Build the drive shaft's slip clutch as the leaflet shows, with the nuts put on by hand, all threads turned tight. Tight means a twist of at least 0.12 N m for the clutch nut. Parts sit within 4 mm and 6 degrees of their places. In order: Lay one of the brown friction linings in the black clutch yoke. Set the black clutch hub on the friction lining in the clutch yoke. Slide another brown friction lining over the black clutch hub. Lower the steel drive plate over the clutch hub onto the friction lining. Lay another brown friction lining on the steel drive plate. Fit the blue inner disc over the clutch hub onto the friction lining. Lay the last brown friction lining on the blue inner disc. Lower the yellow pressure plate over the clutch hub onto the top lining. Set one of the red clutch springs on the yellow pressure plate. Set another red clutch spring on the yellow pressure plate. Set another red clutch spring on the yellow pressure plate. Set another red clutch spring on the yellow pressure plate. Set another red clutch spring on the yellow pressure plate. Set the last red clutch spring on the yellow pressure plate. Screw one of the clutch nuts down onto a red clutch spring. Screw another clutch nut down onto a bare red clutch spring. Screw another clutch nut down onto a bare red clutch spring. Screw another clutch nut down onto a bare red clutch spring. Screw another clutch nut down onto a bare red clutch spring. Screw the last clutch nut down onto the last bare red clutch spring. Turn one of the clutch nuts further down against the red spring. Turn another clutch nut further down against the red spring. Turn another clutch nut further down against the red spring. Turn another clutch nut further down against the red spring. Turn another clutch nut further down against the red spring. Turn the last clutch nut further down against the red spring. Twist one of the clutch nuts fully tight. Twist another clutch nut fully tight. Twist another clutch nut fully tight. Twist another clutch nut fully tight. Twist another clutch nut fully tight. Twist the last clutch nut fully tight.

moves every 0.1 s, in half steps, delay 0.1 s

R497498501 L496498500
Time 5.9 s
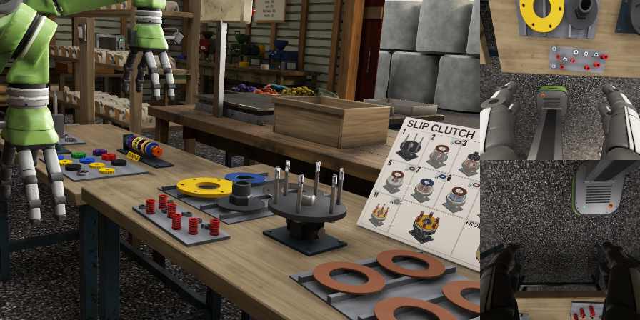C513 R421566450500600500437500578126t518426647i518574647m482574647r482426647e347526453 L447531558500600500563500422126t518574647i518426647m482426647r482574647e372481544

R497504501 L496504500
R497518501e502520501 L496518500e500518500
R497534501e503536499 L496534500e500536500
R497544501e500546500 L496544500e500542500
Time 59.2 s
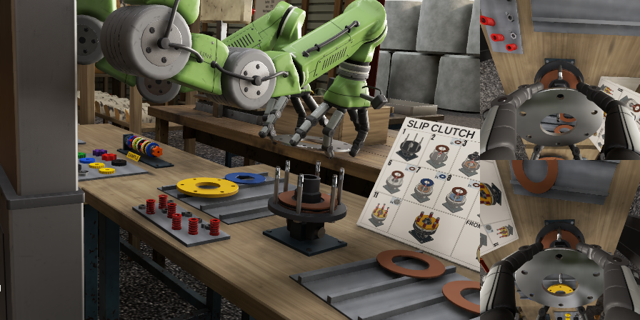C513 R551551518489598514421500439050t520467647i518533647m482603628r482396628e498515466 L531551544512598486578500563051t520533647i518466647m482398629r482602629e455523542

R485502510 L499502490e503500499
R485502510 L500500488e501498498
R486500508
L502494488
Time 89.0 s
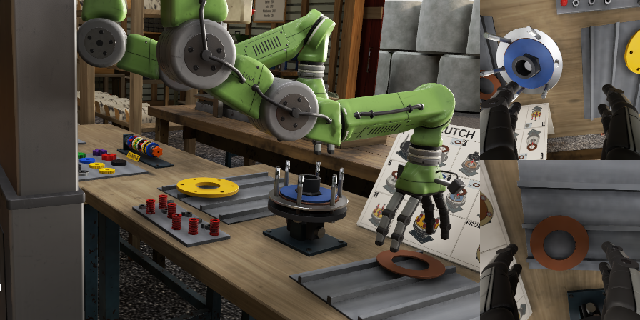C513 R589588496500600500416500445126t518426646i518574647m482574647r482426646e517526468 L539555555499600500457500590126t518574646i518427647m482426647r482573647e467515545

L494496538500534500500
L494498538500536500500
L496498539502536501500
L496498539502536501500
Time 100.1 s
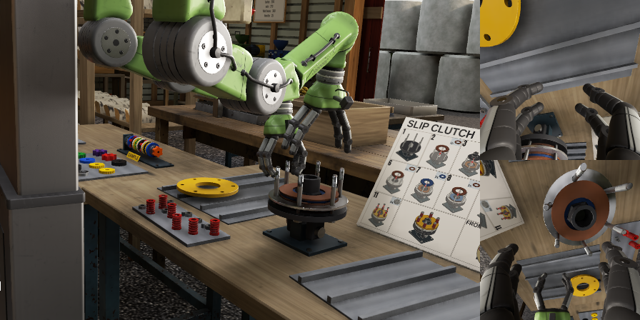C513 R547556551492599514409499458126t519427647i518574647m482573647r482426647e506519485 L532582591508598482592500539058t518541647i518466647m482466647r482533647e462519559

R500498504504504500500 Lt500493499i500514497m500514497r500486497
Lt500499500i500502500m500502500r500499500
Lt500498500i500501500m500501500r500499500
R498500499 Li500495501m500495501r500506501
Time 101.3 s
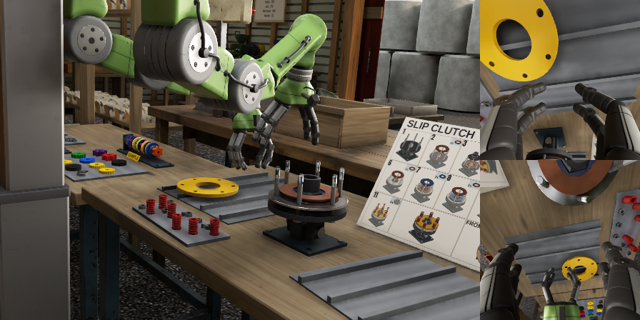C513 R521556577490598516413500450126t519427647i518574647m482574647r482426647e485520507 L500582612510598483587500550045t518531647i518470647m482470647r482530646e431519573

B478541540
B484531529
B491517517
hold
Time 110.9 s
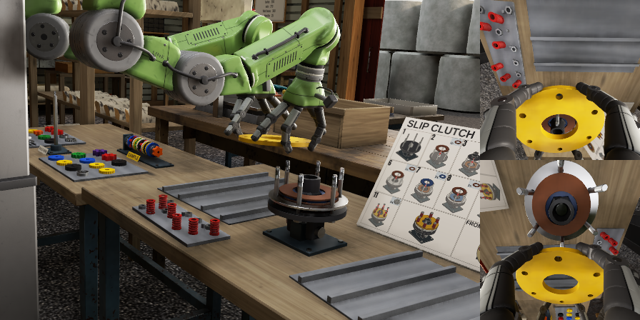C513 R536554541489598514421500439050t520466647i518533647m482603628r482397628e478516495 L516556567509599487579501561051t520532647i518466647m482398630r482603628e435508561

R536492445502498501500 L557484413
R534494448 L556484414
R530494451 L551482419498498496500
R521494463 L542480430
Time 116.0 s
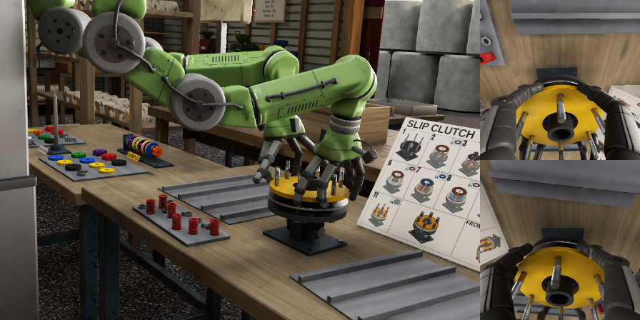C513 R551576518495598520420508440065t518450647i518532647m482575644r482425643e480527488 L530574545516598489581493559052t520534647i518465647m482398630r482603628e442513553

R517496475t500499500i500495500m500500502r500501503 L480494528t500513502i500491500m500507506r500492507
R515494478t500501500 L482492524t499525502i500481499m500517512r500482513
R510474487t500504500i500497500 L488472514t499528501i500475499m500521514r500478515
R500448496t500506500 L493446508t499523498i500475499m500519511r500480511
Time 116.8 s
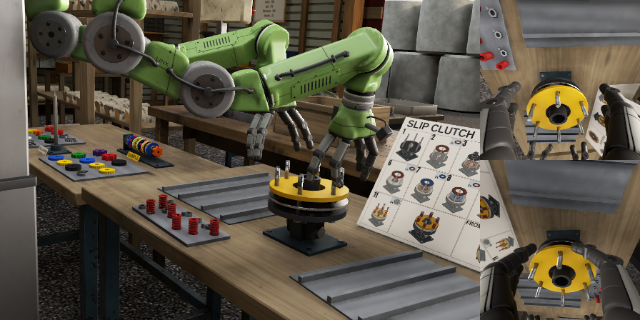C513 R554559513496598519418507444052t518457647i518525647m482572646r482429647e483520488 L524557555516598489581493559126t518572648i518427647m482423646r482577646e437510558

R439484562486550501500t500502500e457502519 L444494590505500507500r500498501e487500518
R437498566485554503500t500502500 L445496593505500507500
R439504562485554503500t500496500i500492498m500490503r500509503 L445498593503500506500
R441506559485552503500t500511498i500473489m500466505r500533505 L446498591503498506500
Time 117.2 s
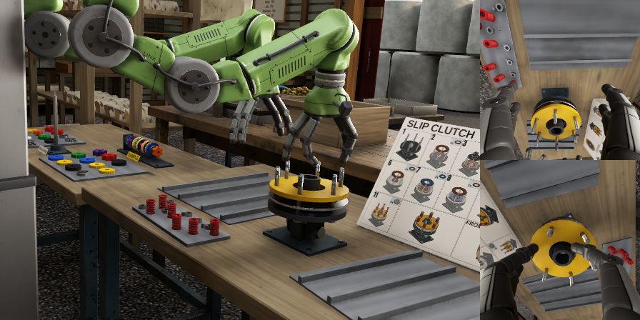C513 R542557526501600509403503478050t518459647i518525647m482572646r482429647e474521492 L512555574512599492581495559126t519574647i518426647m482426646r482574647e431511564

R452502548489544503500t500495500i500501500m500496500r500503499 L447494589505498507500
R463502537493532505500t500501500m500499497r500501497 L447496589506500506500
R477500519496516502500t500502501m500503496r500496496 L447496589506500506500
Rt500504500m500495498r500505498 L447496589505500507500
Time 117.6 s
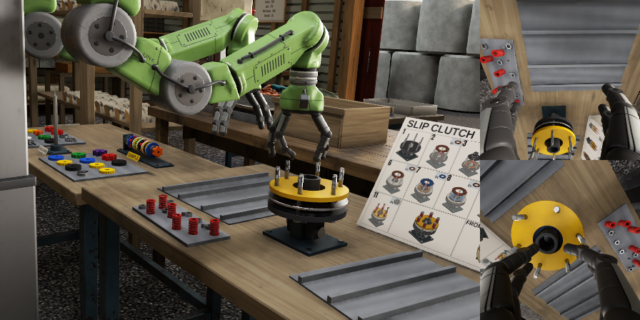C513 R533558535500600500400500506046t518459647i518521646m482560648r482440648e472521495 L501555594508600495581497559126t519574647i518426647m482426646r482574647e425510570

Rt500508500m500490499r500510499 L445496588505500507500
Rt500510500m500489500r500511500 L445496588505500507500
Rt500511500m500488500r500512500 L448496588505500507500
Rt500505500m500488500r500512500 L449496586506500506500
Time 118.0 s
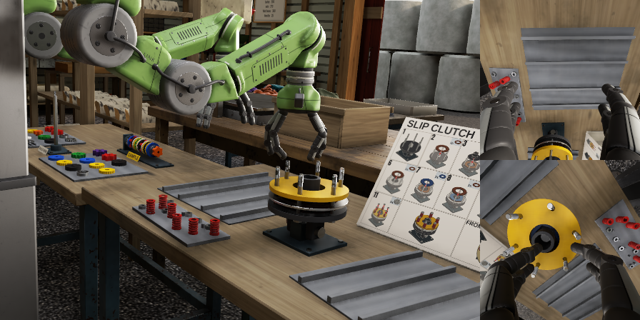C513 R532558535501600500400501507039t518470647i518525646m482548647r482451647e472521495 L489554613503600498581499559126t519574647i518426647m482426646r482574647e422508577

Rt500503500m500488500r500512500 L457496572504500505500
Rm500488500r500512500 L467496555
R498498499m500488500r500512500 L481498529
Rt500502500i500498500m500491500r500510500 L493498508502500501500
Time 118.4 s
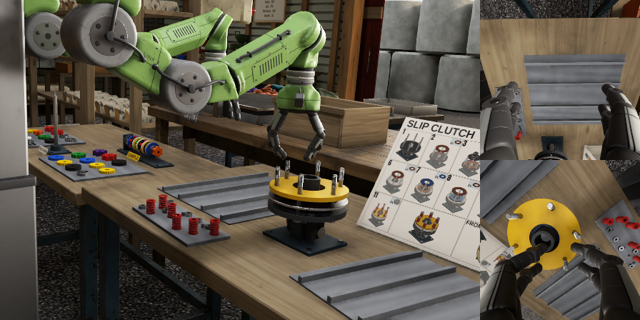C513 R532558536500600500400500507034t518474647i518525646m482535647r482465647e472521495 L481554628500600499581500559126t519574647i518426647m482426646r482574647e421506582

Rt500515495i500479493m500480495r500520495
Rt500501500i500501500m500498500r500502500
Rt500501500i500499500m500496499r500504499 B499500501
Rt500492502i500511503m500505502r500495502 B493496506
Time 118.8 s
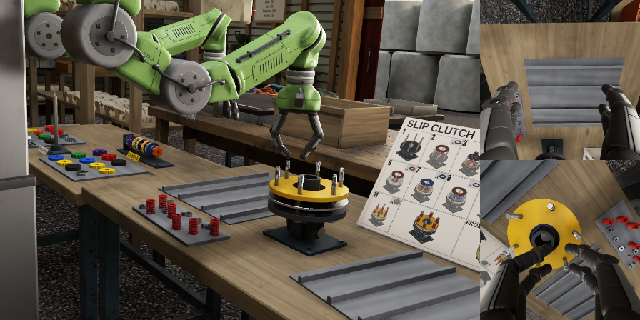C513 R532558535500600500400500507019t518481645i518516644m482522645r482478645e471521495 L481554628500600500581500559126t519574647i518426647m482426646r482574647e421506582

Rm500502501r500498501 B482489516
B469481528
B459475537
L494490483503500499500 B452470542
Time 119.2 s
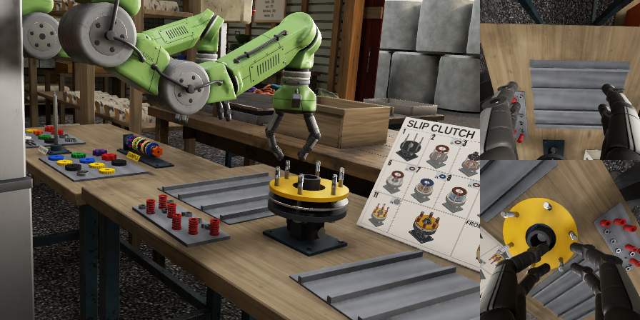C513 R528558534500600499400500501032t518475646i518524646m482525646r482475647e468521486 L471554623499600499577501564126t519574647i518426647m482426646r482574647e411506569

B450468544
B451469543
B457473539
R506504510499500502500 B466478532
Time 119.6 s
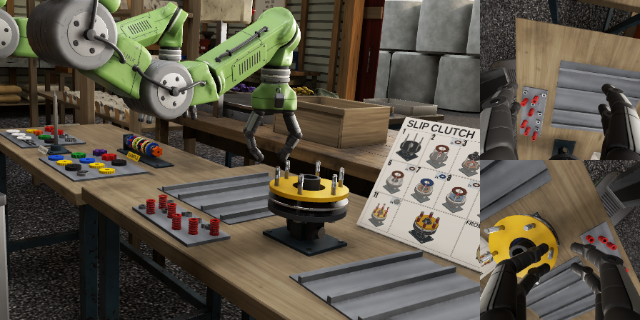C513 R516557523501600501401501488033t518475646i518524646m482525647r482475647e465521471 L448553603500600501568500573126t519574647i518426647m482426646r482574647e398506545

B477486522
B490494510
hold
hold
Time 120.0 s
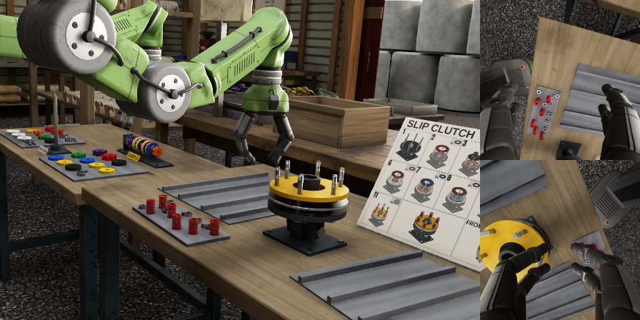C513 R513557520500600501402500482033t518475646i518524646m482525647r482475647e465521467 L441553596500600501564500577126t519574647i518426647m482426646r482574647e394506538

hold
hold
hold
hold
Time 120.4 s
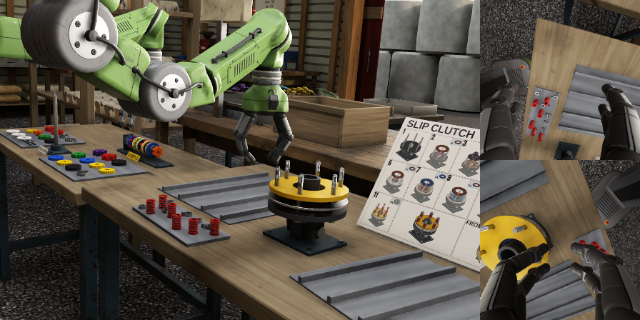C513 R513558522500600500402500482033t518475646i518524646m482525647r482475647e464521467 L441554599499600500564500577126t519574647i518426647m482426646r482574647e394506538

hold
hold
hold
R482500511500516500500
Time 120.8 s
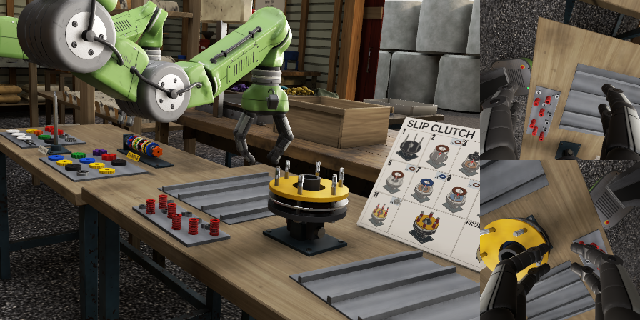C513 R513558520500600500402500482033t518475646i518524646m482525647r482475647e465521467 L441553597499600500564500577126t519574647i518426647m482426646r482574647e394506538

R462502518500534500500
R447514525500548500500
R440528528500558500500
R439552530500558500500
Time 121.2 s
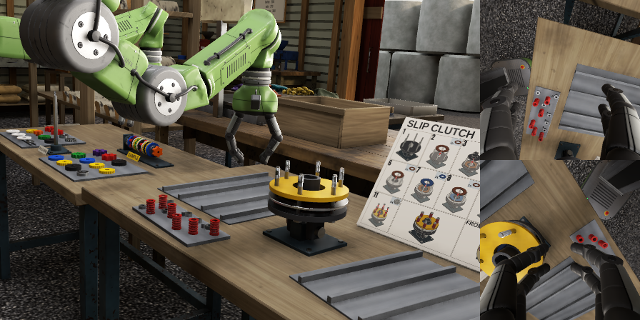C513 R505560525500600500401500510033t518475646i518524646m482525647r482475647e461526467 L441554598499600500564500577126t519574647i518426647m482426646r482574647e394506538

R445576528500552500500
R456592525500544500500
R465596517502536501500
R477586508502522501500
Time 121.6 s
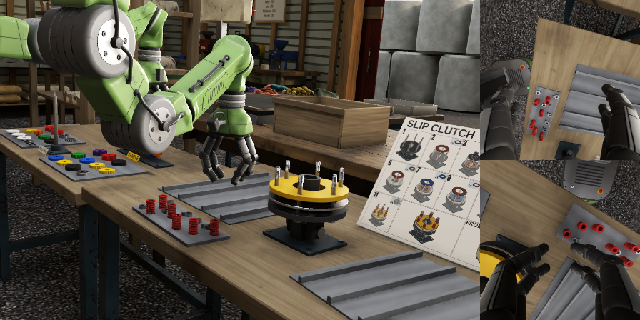C513 R494577531501600499411501545033t518475646i518524646m482525647r482475647e458539467 L441554598499600500564500577126t519574647i518426647m482426646r482574647e394506538

R488566500
R495536497502502501500
hold
R499500497
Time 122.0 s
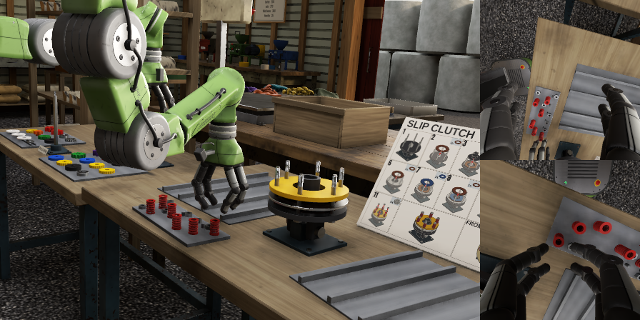C513 R492589532500600500414500551033t518475646i518524646m482525647r482475647e457542465 L441553598500600500564500577126t519574647i518426647m482426646r482574647e394506538

hold
hold
R501520498
R502540497
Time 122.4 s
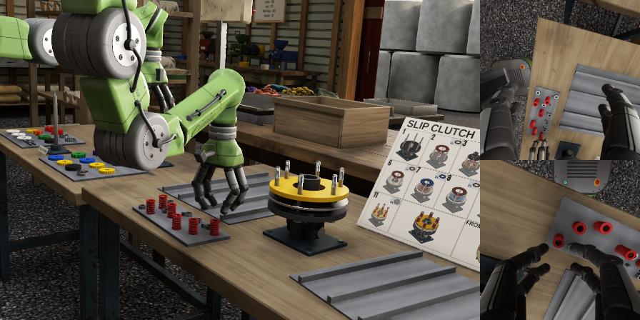C513 R492591532500600500414500551033t518475646i518524646m482525647r482475647e457542465 L441554598500600500564500577126t519574647i518426647m482426646r482574647e394506538

R502544497
R501534498
R498518499
hold
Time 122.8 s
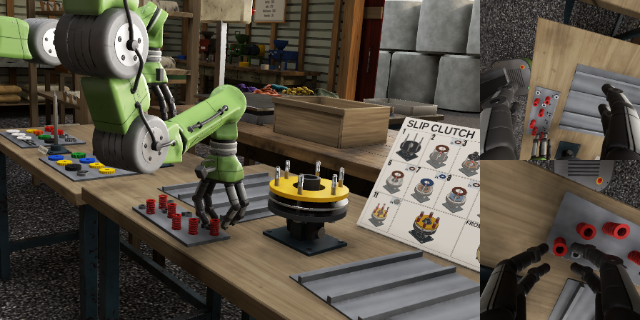C513 R493598532500600500414500551033t518475646i518524646m482525647r482475647e457543464 L441554598499600500564500577126t519574647i518426647m482426646r482574647e394506538

hold
hold
Rt500504500i500496500m500495500r500505500
hold
Rt500504500i500496500m500495500r500505500
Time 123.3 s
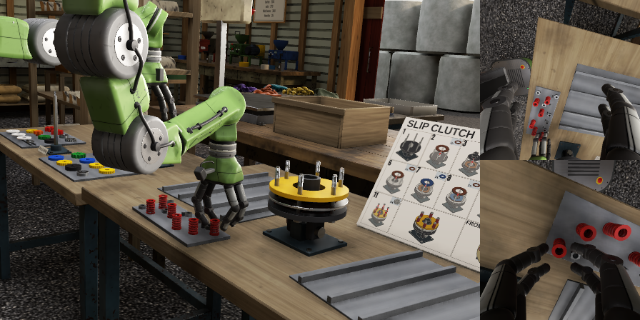C513 R493598532500600500414500551030t518477646i518523646m482523647r482477647e456543464 L441554598500600500564500577126t519574647i518426647m482426646r482574647e394506538

Rt500504500i500496500m500495500r500505500
Rt500504500i500496500m500495500r500505500
Rt500504500i500496500
Rt500507498i500489497m500489496r500511496
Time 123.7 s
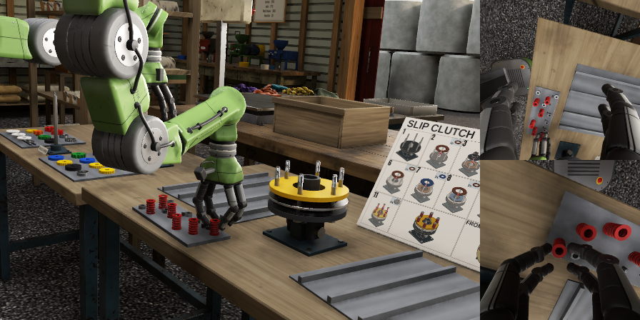C513 R493598532500600500414500551020t518482646i518518646m482517647r482483647e456543464 L441554598500600500564500577126t519574647i518426647m482426646r482574647e394506538

Rt500514494i500479491m500479491r500521491
Rt500512495i500482493m500483493r500517493
Ri500484494m500491497r500509497
Rt500509497i500487496m500496499r500504499
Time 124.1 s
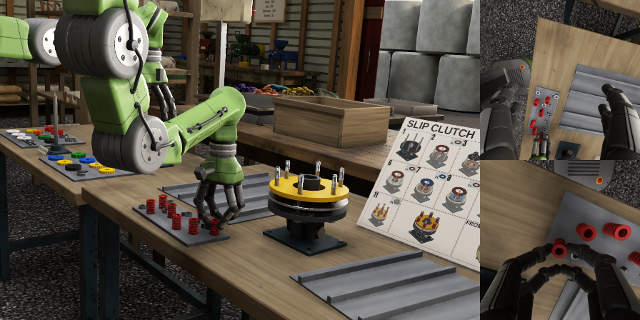C513 R493598532500600500414500551016t518484646i518516646m482506642r482494643e456543464 L441554598500600500564500577126t519574647i518426647m482426646r482574647e394506538

Rt500506499i500492498m500501501r500499501
Rt500503500i500495499m500504502r500496502
R501484498t500504499
R501458498
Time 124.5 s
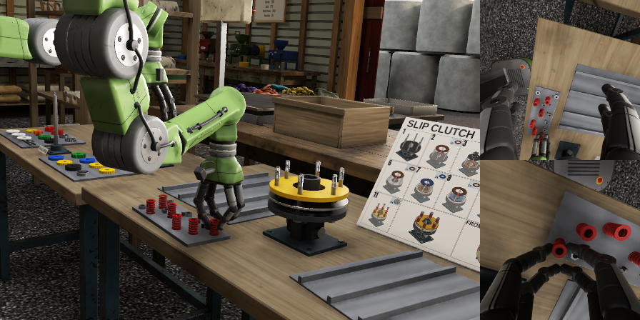C513 R493598532500600500414500551017t518483647i518517647m482508644r482492644e456543464 L441554598500600500564500577126t519574647i518426647m482426646r482574647e394506538

R502432501m500501500r500499500
R508410502m500500499r500501499
R519400506t500506498i500492497m500498499r500502499
R532402513i500491497m500497499r500503499
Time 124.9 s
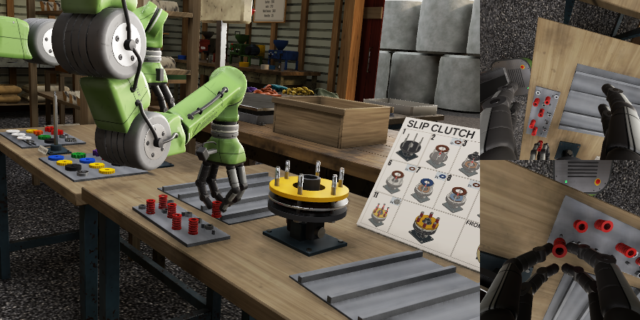C513 R494582532500600501414500551017t518483647i518517647m482509644r482491644e459539468 L441554598500600500564500577126t519574647i518426647m482426646r482574647e394506538

R542406519t500507497i500489496m500496499r500504499
R548408521t500508496i500488495m500496498r500504498
R559418522498500499500t500509496i500487495m500495498r500505498
R573436525t500507497i500489496m500498499r500502499
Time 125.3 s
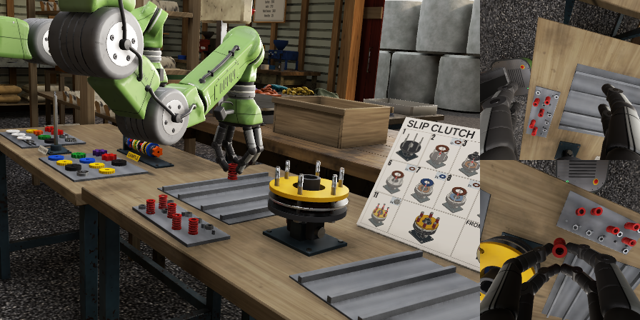C513 R504562537500600500414500551016t518484646i518516646m482507643r482493644e467526477 L441554598499600500564500577126t519574647i518426647m482426646r482574647e394506538

R583456531t500504499i500494498m500502501r500498501
R593478535m500503501r500497501
R597492537t500505498i500493497m500501500r500499500
R597496537t500507497i500492497m500498499r500502499
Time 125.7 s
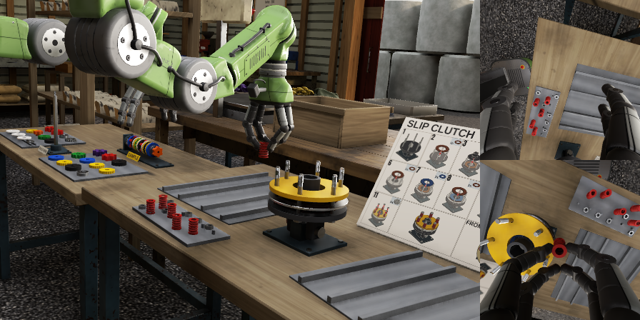C513 R523555544500600499414500551017t518483647i518516646m482508644r482492644e480518489 L441554598500600500564500577126t519574647i518426647m482426646r482574647e394506538

R597496537t500508497i500490496m500497498r500503498
R597496537t500508497i500489496m500496498r500504498
R585496532t500509497i500487495m500495498r500505498
R568496527
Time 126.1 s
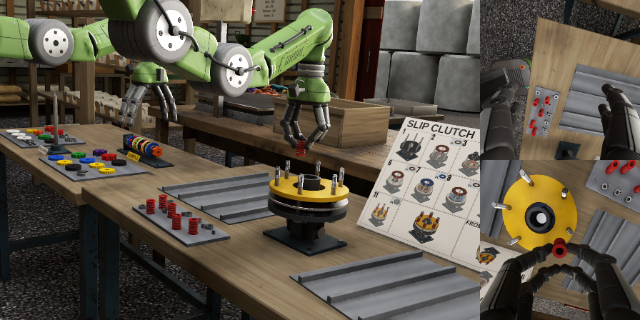C513 R544555553499600499414500551016t518484646i518516646m482507643r482493643e495508499 L441554598500600500564500577126t519574647i518426647m482426646r482574647e394506538

R544498516
R517498507
R502498501
Rt500507497i500489496m500498499r500502499
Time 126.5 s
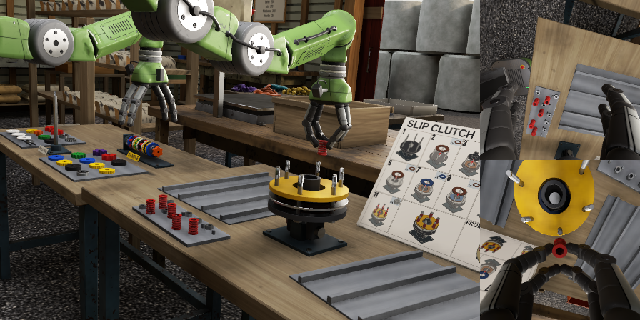C513 R552555556500600499414500551016t518484646i518516646m482506643r482494643e499503501 L441554598499600500564500577126t519574647i518426647m482426646r482574647e394506538

Rt500504499i500493498m500502501r500498501
Ri500494499m500503502r500497502
Rt500504499
Ri500494498
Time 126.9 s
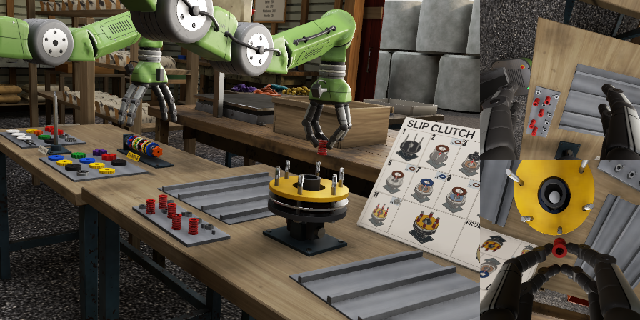C513 R552555556500600500414500551017t518484647i518517647m482508644r482492644e499503501 L441554598499600500564500577126t519574647i518426647m482426646r482574647e394506538

hold
hold
hold
R495496497
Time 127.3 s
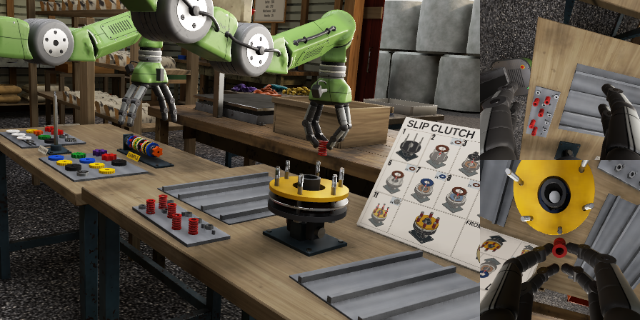C513 R552555556500600500414500551017t518484647i518517647m482509645r482491645e499503501 L441554598499600500564500577126t519574647i518426647m482426646r482574647e394506538

hold
hold
hold
R491498488
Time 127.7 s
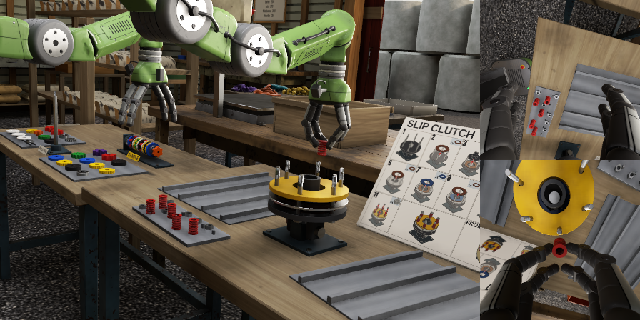C513 R552555556500600500414500551017t518484647i518517647m482509645r482491645e498503501 L441554598499600500564500577126t519574647i518426647m482426646r482574647e394506538

R485500478
R485502478
R487500483502500501500
R492504491
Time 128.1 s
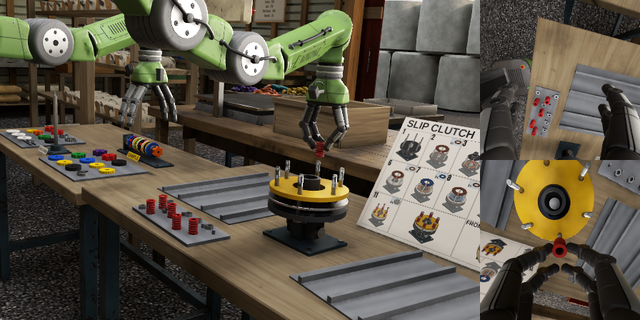C513 R550555552500600500414500551017t518484647i518517647m482509645r482491645e496508498 L441553598499600500564500577126t519574647i518426647m482426646r482574647e394506538

R496508495
R497516498
R498524499
R498536499
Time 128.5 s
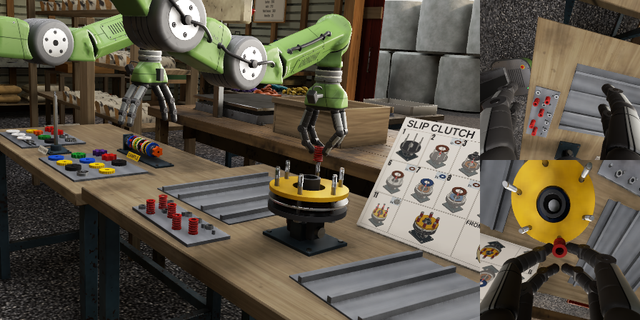C513 R550559552500600500414500551017t518484647i518517647m482509645r482491645e496509497 L441554598499600500564500577126t519574647i518426647m482426646r482574647e394506538

R497544498
R497540498
R497530498m500500499r500501499
R497516498r500500499
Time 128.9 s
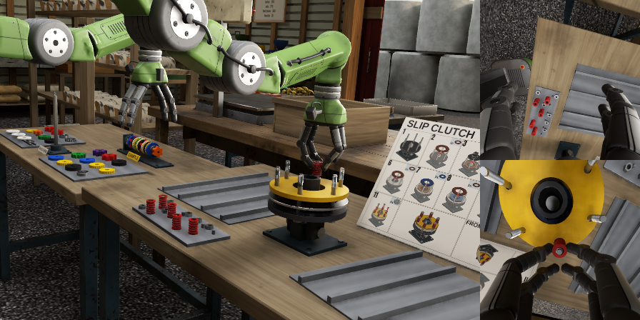C513 R550568552500600500414500551017t518484647i518517646m482509645r482491645e495512497 L441554598499600500564500577126t519574647i518426647m482426646r482574647e394506538

hold
Rr500499500
hold
Rt500503499i500496499 L499498502
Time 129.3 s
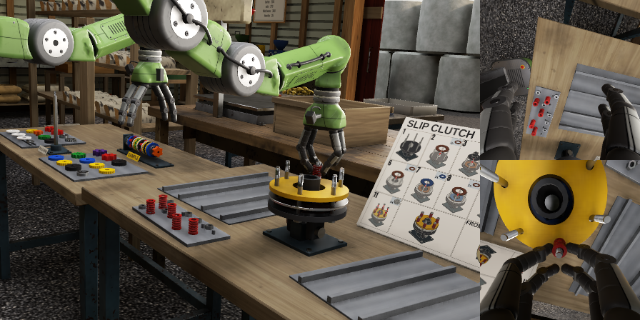C513 R550569552500600500414500551017t518483647i518517646m482509644r482491644e495512496 L441554598499600500564500577126t519574647i518426647m482426646r482574647e394506538

R497496498t500501500i500498500 L514498520
Rt500499500i500501500 L529500537
R498494499t500499500i500501500m500502500r500499500 L534500545
R498490499t500498499i500502499m500503500r500498500 L531500543
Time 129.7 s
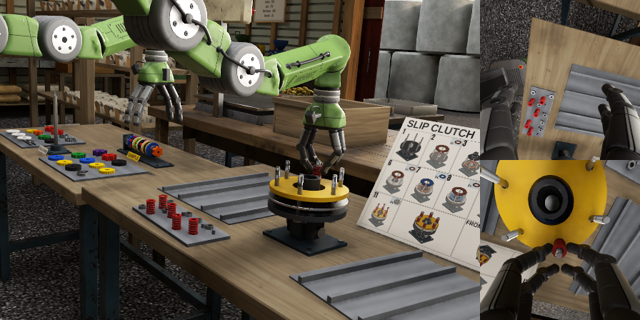C513 R550568552500600501414500551020t518482647i518518647m482509644r482491644e495512496 L447554605499600500564501577126t519574647i518426647m482426646r482574647e399503545

R497466498t500498500i500503500m500504500r500497500 L519498527501500498500
R490444494500502500500t500494500i500506500m500508501r500491501
R462440485500510500500t500494500i500506500m500511502r500488502
R431452475500520500500m500510502r500489502
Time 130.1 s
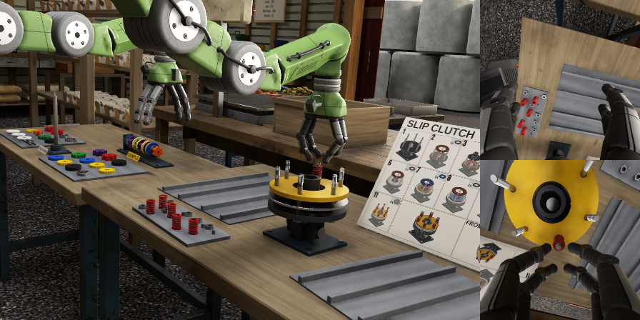C513 R547559551500600501416500554029t518477647i518522647m482517645r482483645e494512496 L450554608500600500564501577126t519574647i518426647m482426646r482574647e401502548

R408474468497526501500m500508502r500492501
R397494467497530501500
R394504467499532502500
R394504467499532502500
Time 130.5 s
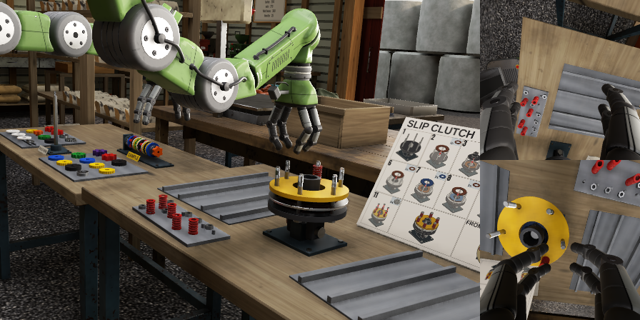C513 R526556544501600501429500570033t518475646i518525646m482524646r482476646e480521487 L449554608500600500564500577126t519574647i518426647m482426646r482574647e402502548

R395508466499530502500m500501500
R398514465498530503500 L497498498
R404532466498528503500
R411554470497526501500
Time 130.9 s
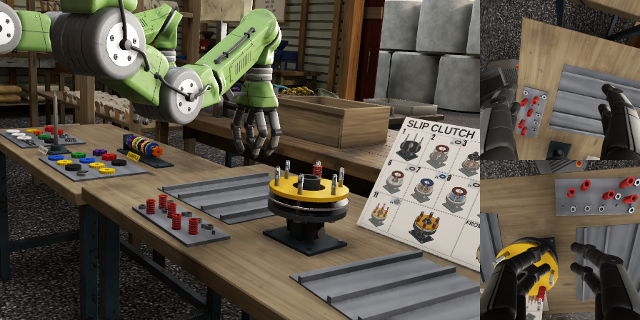C513 R505560537501600501446500584033t518475646i518525646m482525647r482476646e466526476 L449554608500600500564500577126t519574647i518426647m482426646r482574647e402502548

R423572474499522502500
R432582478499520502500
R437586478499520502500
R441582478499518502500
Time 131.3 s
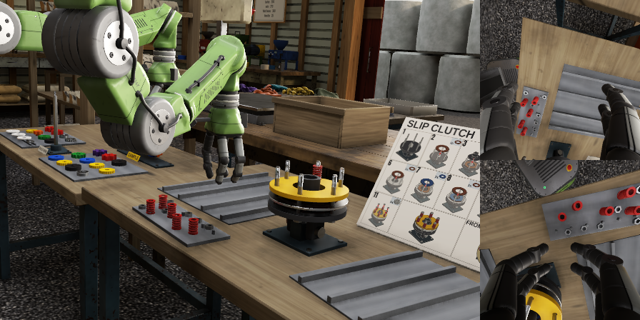C513 R490577532501600500460501592033t518475646i518525646m482525647r482476646e457539466 L449554608500600500564500577126t519574647i518426647m482426646r482574647e402502548

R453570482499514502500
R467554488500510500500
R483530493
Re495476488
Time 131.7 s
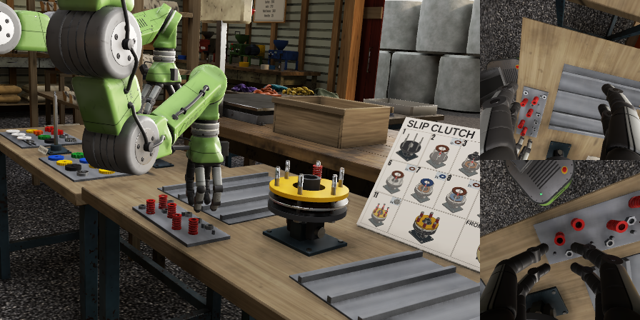C513 R483588529501600499467501595033t518475646i518525646m482525647r482476646e453543460 L449554608500600500564500577126t519574647i518426647m482426646r482574647e402502548

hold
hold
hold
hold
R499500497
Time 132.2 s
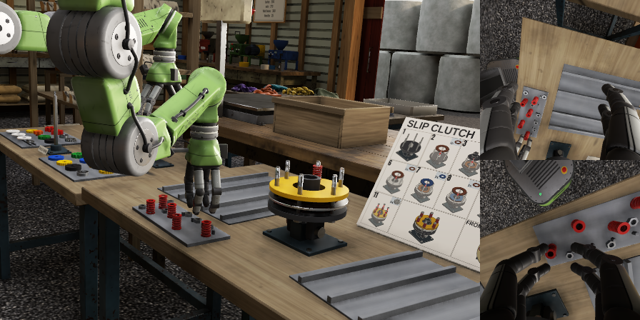C513 R483589529500600499467501595033t518475646i518525646m482525647r482476646e453543460 L449554608500600500564500577126t519574647i518426647m482426646r482574647e402502548

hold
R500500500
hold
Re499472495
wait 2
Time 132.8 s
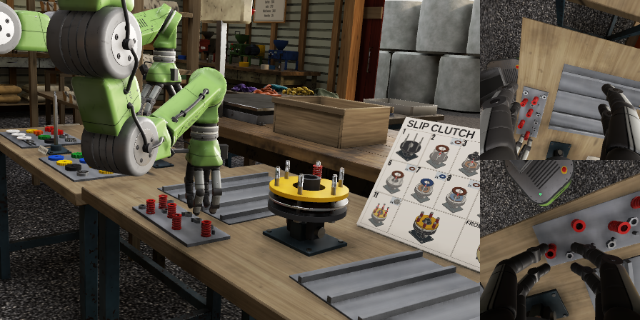C513 R483589529500600499467501595033t518475646i518525646m482525647r482476646e453543460 L449554608500600500564500577126t519574647i518426647m482426646r482574647e402502548

R517494491502500501500
R533490487
R533496487
R528504488
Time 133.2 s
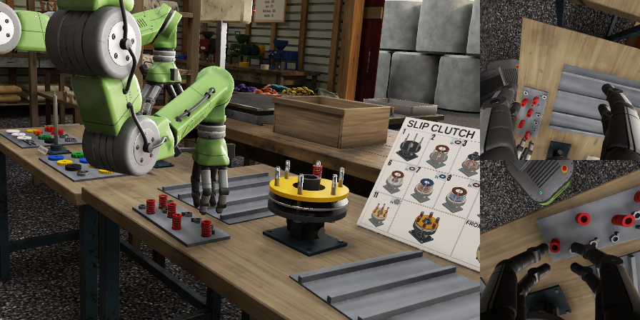C513 R488588527500600500467500595033t518475646i518525646m482525647r482476646e454543460 L449554608500600500564500577126t519574647i518426647m482426646r482574647e402502548

R516504493
hold
hold
hold
